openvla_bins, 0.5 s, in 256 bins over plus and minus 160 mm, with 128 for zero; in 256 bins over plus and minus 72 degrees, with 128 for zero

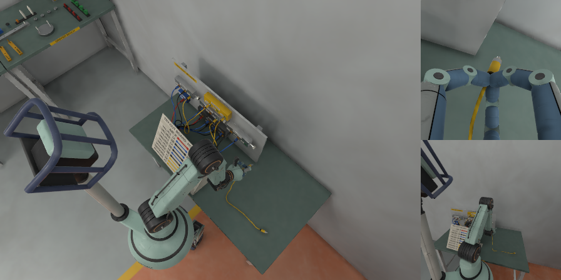R 203 153 1425, 69 -20 70, 56 76 -33, 0, tips 0 -8 132, 5 2 131, -6 6 132. Base. Camera 2278, -2 -43 -90

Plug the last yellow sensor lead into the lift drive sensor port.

104 74 127 152 104 111 0 128 127 129 130 129 130 127 129 130 128 128 128
